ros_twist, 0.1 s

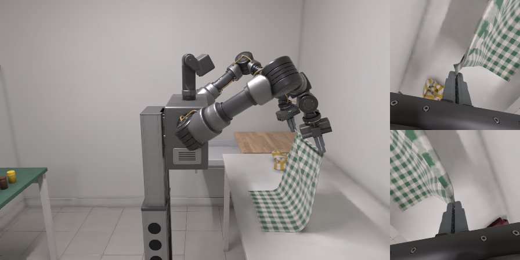R 591 -183 1214, 37 0 -93, 90 -26 36, 3. L 588 184 1199, 37 0 -93, -90 -27 -35, 2. Base. Camera 104 -1325 1609, -2 96 -26, 100 2 -1

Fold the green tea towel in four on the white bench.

right_twist: {linear: {x: 0.101, y: 0.000, z: -0.087}, angular: {x: 0.00, y: 0.00, z: 0.00}}
right_gripper: {position: 0.005}
left_twist: {linear: {x: 0.101, y: 0.000, z: -0.085}, angular: {x: 0.00, y: 0.00, z: 0.00}}
left_gripper: {position: 0.003}
cmd_vel: {linear: {x: 0.000, y: 0.000}, angular: {z: 0.00}}
